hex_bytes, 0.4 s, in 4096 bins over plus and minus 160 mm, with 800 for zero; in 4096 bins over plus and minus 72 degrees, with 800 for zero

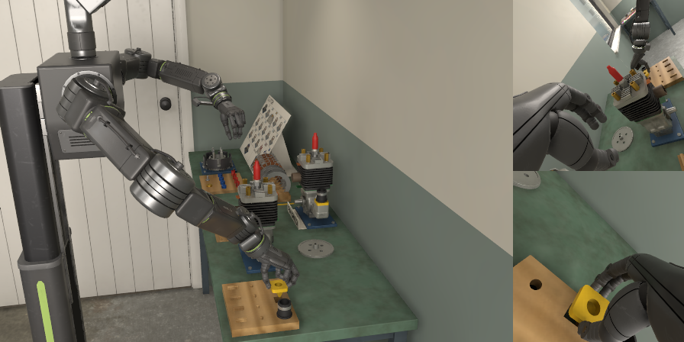R 42 710 1148, 0 100 0, 98 0 18, 35, tips 12 16 104, 21 63 106, 5 64 105, -8 35 47, -18 35 43. L -82 464 1634, 17 95 -26, -51 31 80, 32, tips 13 -17 104, 20 -62 105, 5 -61 105, -9 -34 56, -18 -33 50. Base. Camera 776, -1 34 94, 100 2 0

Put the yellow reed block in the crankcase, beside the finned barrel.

B4E80A69D828851818BE28008008008008008008008008008008008008008008008037FC80080080080098C800800800800800800800800800800800800800800800800800800
